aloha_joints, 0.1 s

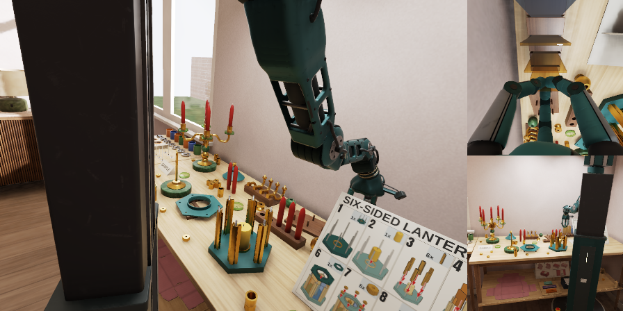R joints -29 32 53 -23 -51 -142, 562 228 129, 0 0 -100, -100 0 0, 0, tips 0 -7 152, 6 3 152, -9 5 152. Torso joints 832. Base. Camera -38 -347 544, 25 91 -33, 97 -23 9
[-0.506, 0.561, 0.930, -0.409, -0.896, -2.476, 0.00, 0.000, -0.007, 0.152, 0.006, 0.003, 0.152, -0.009, 0.005, 0.152, 0.832, 0.000, 0.000, 0.000]

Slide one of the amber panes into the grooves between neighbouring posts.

[-0.506, 0.555, 0.963, -0.401, -0.921, -2.489, 0.13, 0.000, 0.013, 0.139, -0.018, -0.010, 0.132, 0.017, -0.009, 0.132, 0.832, 0.000, 0.000, 0.000]
